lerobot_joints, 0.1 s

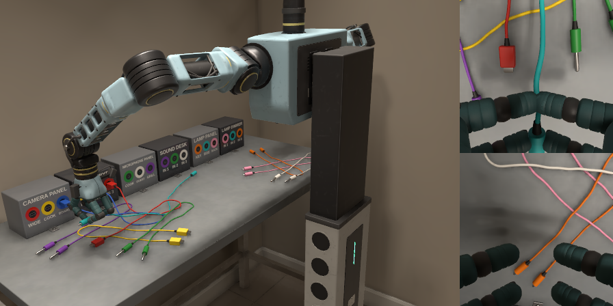R joints 28 95 -51 127 79 -69 -69, 332 -367 140, 0 0 -100, -26 97 0, 24, tips 19 -20 109, 19 20 109, -19 20 109, -19 -20 109. L joints 33 100 -68 98 95 -55 3, 318 542 94, 0 -1 -100, -100 -9 0, 0, tips 19 5 107, 19 -5 107, -19 -11 108, -19 12 108. Torso joints 837. Base. Camera -643 1100 641, 62 -71 -33, -77 -64 -4
{"right_j1.pos": 27.9, "right_j2.pos": 94.8, "right_j3.pos": -50.9, "right_j4.pos": 127.0, "right_j5.pos": 79.3, "right_j6.pos": -69.1, "right_j7.pos": -69.0, "right_grip.pos": 21, "right_thumb_x.pos": 18.6, "right_thumb_y.pos": -19.8, "right_thumb_z.pos": 108.7, "right_index_x.pos": 18.6, "right_index_y.pos": 20.3, "right_index_z.pos": 108.9, "right_middle_x.pos": -18.6, "right_middle_y.pos": 19.7, "right_middle_z.pos": 109.1, "right_ring_x.pos": -18.6, "right_ring_y.pos": -20.0, "right_ring_z.pos": 109.1, "left_j1.pos": 32.5, "left_j2.pos": 99.9, "left_j3.pos": -67.6, "left_j4.pos": 98.2, "left_j5.pos": 95.1, "left_j6.pos": -54.6, "left_j7.pos": 3.4, "left_grip.pos": 0, "left_thumb_x.pos": 18.6, "left_thumb_y.pos": 4.9, "left_thumb_z.pos": 106.7, "left_index_x.pos": 18.6, "left_index_y.pos": -5.1, "left_index_z.pos": 106.6, "left_middle_x.pos": -18.6, "left_middle_y.pos": -10.6, "left_middle_z.pos": 107.5, "left_ring_x.pos": -18.6, "left_ring_y.pos": 11.6, "left_ring_z.pos": 107.6, "t1.pos": 836.6, "forward.pos": 0.0, "left.pos": 0.0, "turn_left.pos": 0.0}

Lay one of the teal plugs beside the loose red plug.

{"right_j1.pos": 27.9, "right_j2.pos": 94.8, "right_j3.pos": -50.9, "right_j4.pos": 127.1, "right_j5.pos": 79.2, "right_j6.pos": -69.1, "right_j7.pos": -69.0, "right_grip.pos": 22, "right_thumb_x.pos": 18.6, "right_thumb_y.pos": -19.9, "right_thumb_z.pos": 108.8, "right_index_x.pos": 18.6, "right_index_y.pos": 20.5, "right_index_z.pos": 109.1, "right_middle_x.pos": -18.6, "right_middle_y.pos": 19.6, "right_middle_z.pos": 108.8, "right_ring_x.pos": -18.6, "right_ring_y.pos": -19.7, "right_ring_z.pos": 108.7, "left_j1.pos": 29.8, "left_j2.pos": 91.9, "left_j3.pos": -70.7, "left_j4.pos": 85.6, "left_j5.pos": 96.0, "left_j6.pos": -49.4, "left_j7.pos": -3.3, "left_grip.pos": 0, "left_thumb_x.pos": 18.6, "left_thumb_y.pos": -8.1, "left_thumb_z.pos": 94.7, "left_index_x.pos": 18.6, "left_index_y.pos": 14.5, "left_index_z.pos": 85.4, "left_middle_x.pos": -18.6, "left_middle_y.pos": 11.0, "left_middle_z.pos": 85.2, "left_ring_x.pos": -18.6, "left_ring_y.pos": -10.4, "left_ring_z.pos": 85.2, "t1.pos": 836.6, "forward.pos": 0.0, "left.pos": 0.0, "turn_left.pos": 0.0}
